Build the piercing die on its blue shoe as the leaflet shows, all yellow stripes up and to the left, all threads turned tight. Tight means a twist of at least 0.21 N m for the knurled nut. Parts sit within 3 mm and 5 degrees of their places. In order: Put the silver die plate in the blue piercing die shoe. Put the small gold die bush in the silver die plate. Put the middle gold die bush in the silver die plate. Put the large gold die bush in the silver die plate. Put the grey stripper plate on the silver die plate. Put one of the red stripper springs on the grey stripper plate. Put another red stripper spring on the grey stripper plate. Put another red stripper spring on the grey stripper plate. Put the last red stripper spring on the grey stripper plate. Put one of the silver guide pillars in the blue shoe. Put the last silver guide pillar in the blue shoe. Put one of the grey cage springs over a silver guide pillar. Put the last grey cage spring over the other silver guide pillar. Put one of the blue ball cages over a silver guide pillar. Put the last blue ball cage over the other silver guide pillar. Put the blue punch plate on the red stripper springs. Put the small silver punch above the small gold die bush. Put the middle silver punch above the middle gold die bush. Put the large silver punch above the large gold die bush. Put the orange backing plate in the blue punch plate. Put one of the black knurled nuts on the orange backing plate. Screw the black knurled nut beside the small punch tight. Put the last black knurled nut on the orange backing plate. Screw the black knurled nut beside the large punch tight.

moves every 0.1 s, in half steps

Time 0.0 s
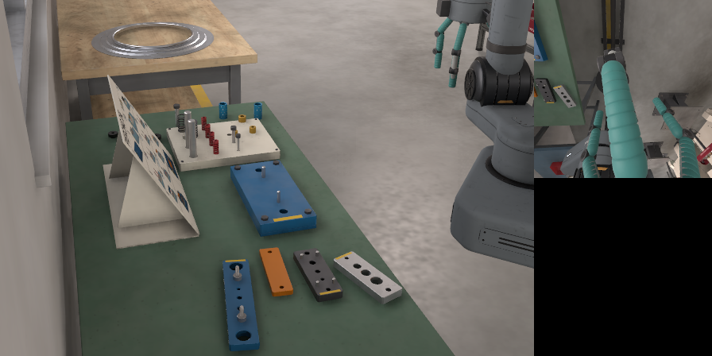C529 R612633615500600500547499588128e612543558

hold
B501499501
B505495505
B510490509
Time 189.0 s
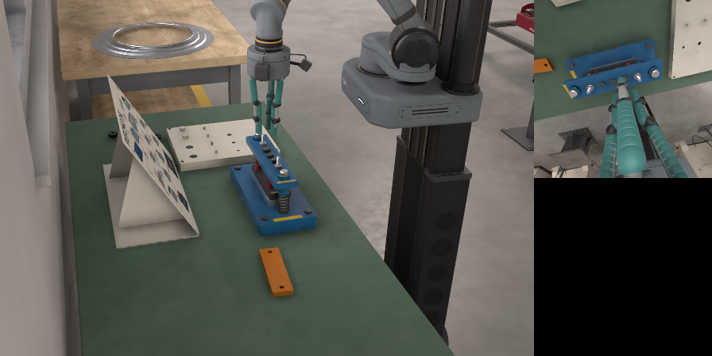C529 R501667619498600500428499569030e545554616

R528496412500502498540
R531508400500502498540
R529514398500502500536
R525516397498504500500
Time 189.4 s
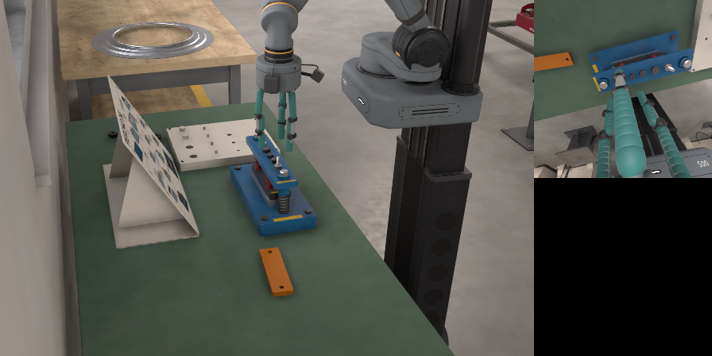C529 R507668598499600501429499570064e549554606

R519516395
R513516395498502500500
R507516394498502500500
R501516394498504500500
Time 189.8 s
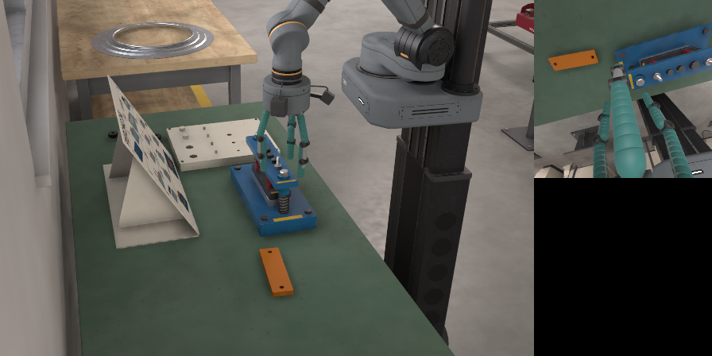C529 R510672575500600501431499572082e549558594

R495516393498504500500
R491520395
R487528397498502500500
R486544409496504500500
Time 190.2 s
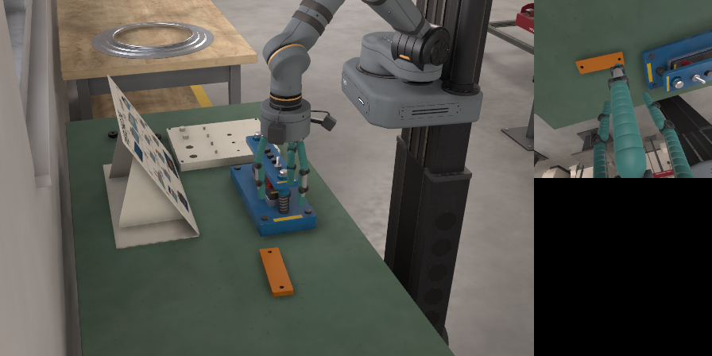C529 R508676552500600502432499574082e545567580

R489568425
R491586449496502502500
R494596474498502502500
R495588492
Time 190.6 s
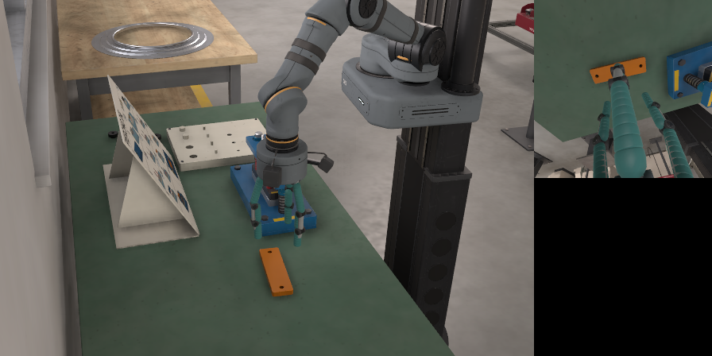C529 R507694541500600502434499575082e538581570

R496564498496502502500
R496536502
R498516502
hold
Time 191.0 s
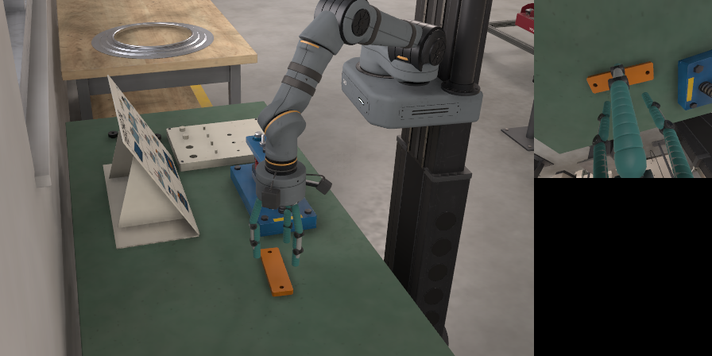C529 R506703540500600500435500576082e536587568

R500500500
hold
R500504500
R500514500
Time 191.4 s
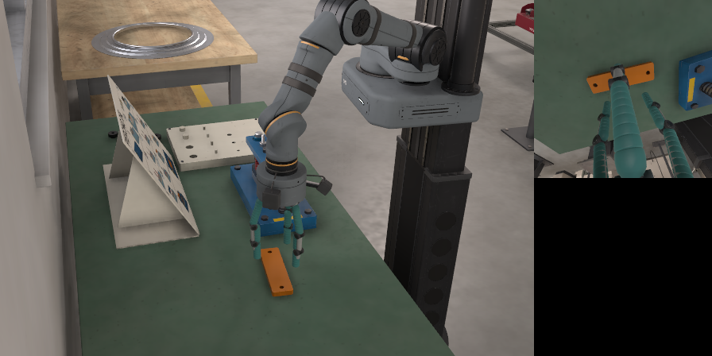C529 R507704540500600500435500576082e536587568

R502526500
R502536500
R500536498
R500530500
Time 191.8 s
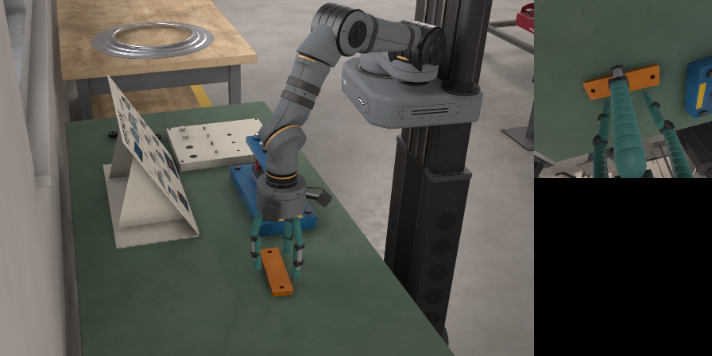C529 R507711540500600500435500576082e535592566

R500522500500500500474
R500510500
R500504500
hold
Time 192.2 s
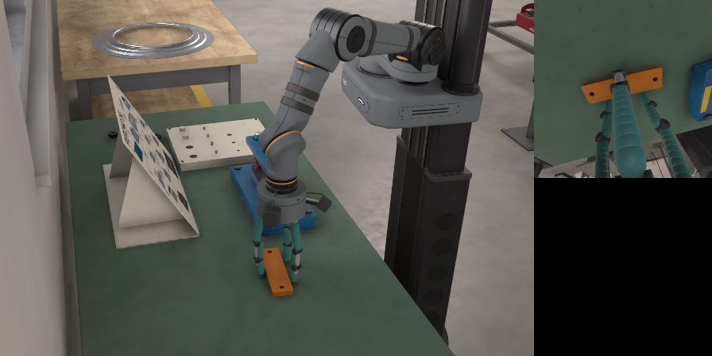C529 R507714540500600500435500576066e534594566

hold
hold
hold
hold
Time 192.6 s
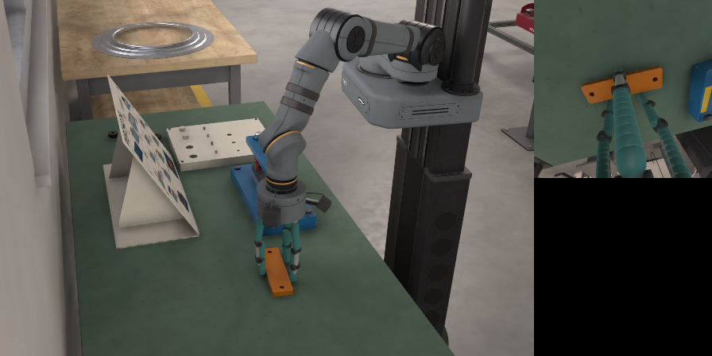C529 R507714540500600500435500576063e534594566

R500488500500500500490
R500470500
R498438500
R500408500500498500500e523440520
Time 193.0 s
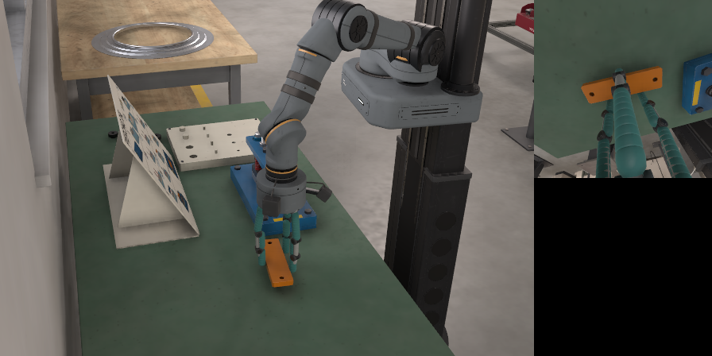C529 R507707540500600500435500576063e535589567

R502392500
R502390502500498500500
R499392514500498500500
R496396530500496500500
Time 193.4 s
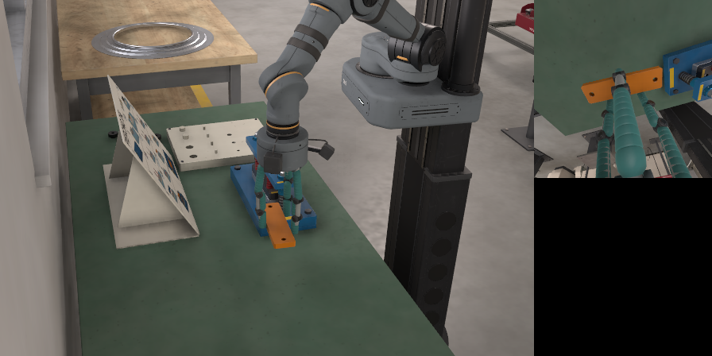C529 R507682542500600500433500574063e541574573

R496414558500496500500
R496436582
R497460600502498500500
R497478606502496500500e512466559
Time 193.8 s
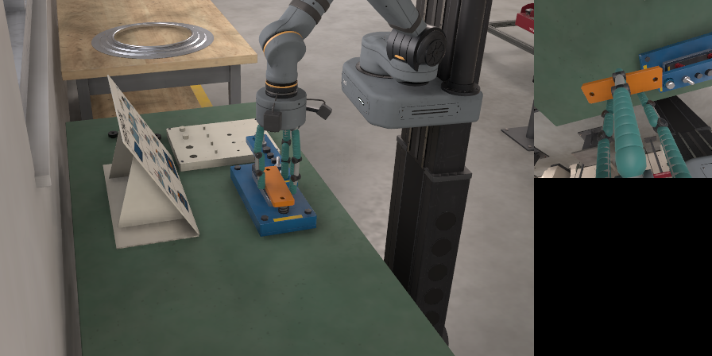C529 R506670561499600499431500573063e545561585

R497488608e508476557
R496492610502498498500e502482554
R496494612502496500500
R494494612502496500500
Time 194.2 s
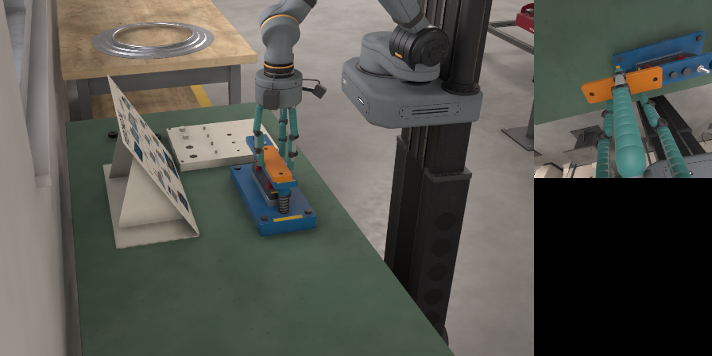C529 R506669585500600499429501571063e547556598

R496494610
R495494610502498500500
R495498608
R495502602502498500500
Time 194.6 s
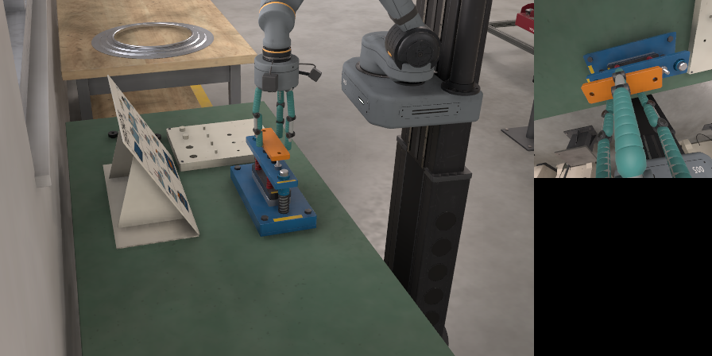C529 R505669608500600499428500570063e546553610

R497510574
R499514542
R499510518
hold
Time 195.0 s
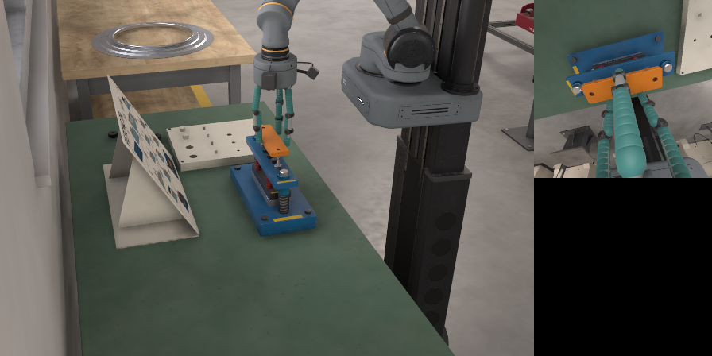C529 R505672616500600500428500569063e542553615

R500496500500498500500
hold
hold
hold
R498500500
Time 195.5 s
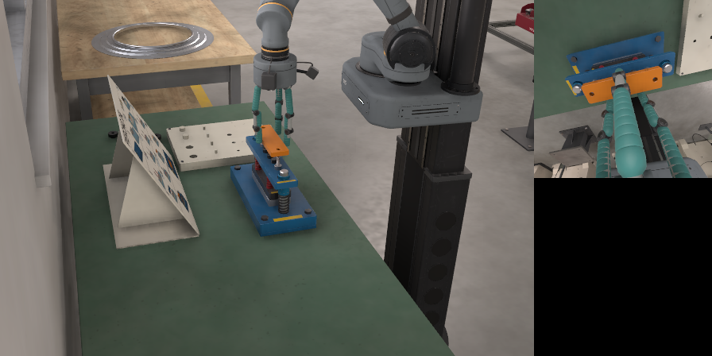C529 R505672616500600500427500569063e542553614

R496504500
R498506500
R500506500
R502506500
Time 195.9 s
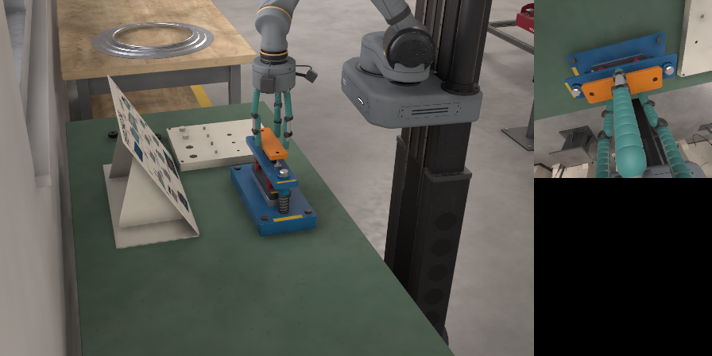C529 R504674616500600500428500569063e541554614

R500506500
R500506500
R500506502
R500506502
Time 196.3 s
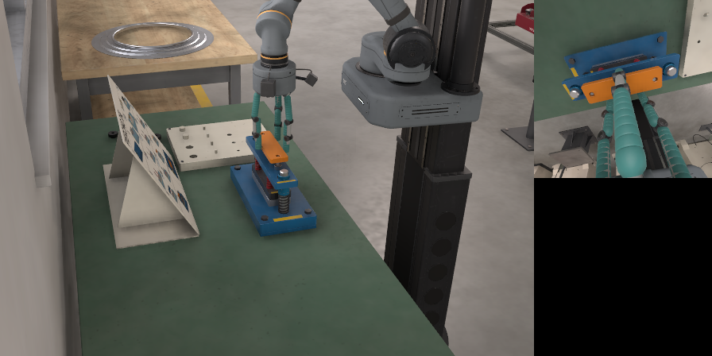C529 R504676616500600500428500569063e539555615

R500504500
R500504500
R500506500
R500506500
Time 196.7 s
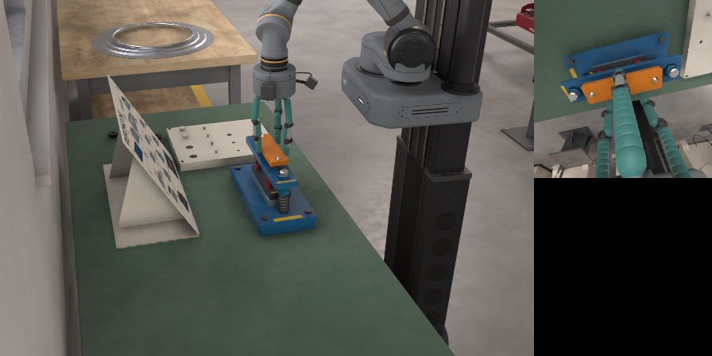C529 R504679616500600500427500569063e538556615

R500506500
hold
hold
R500502502500500500517
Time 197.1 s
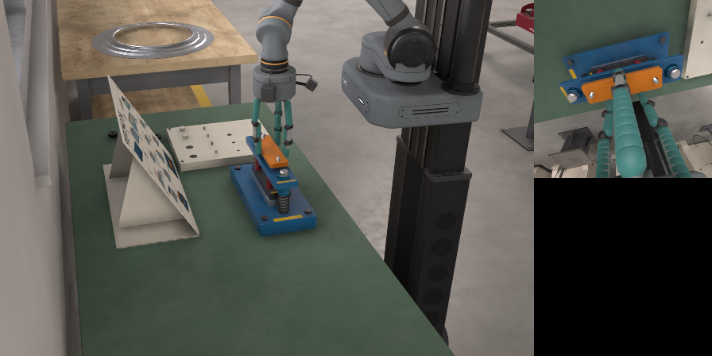C529 R504679616500600500427500569063e537557615

hold
hold
R500500500
hold
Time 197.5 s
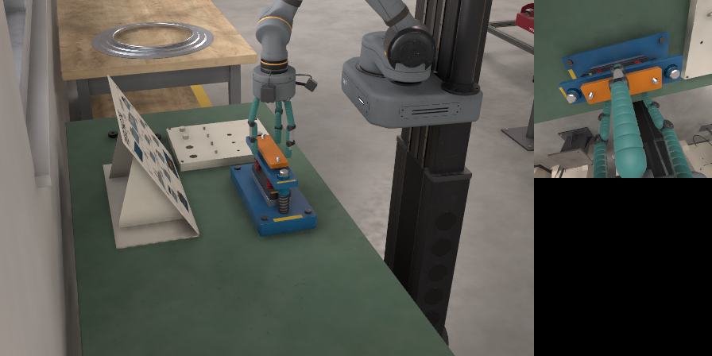C529 R504680616500600500427500569080e537557615

hold
R500498500
R500486500
R500472500
R500466500
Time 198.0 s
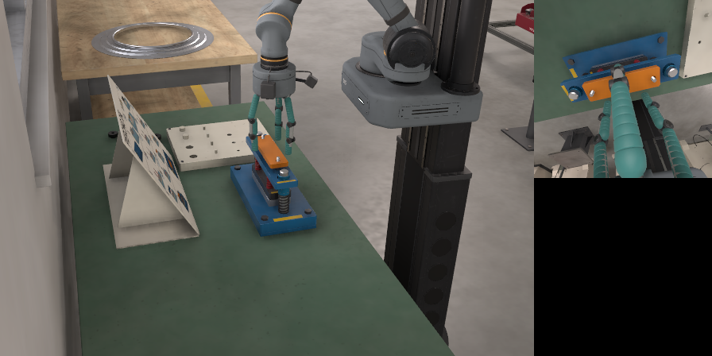C529 R504676616500600500427500569080e539555615

R500468500
R500480500
hold
hold
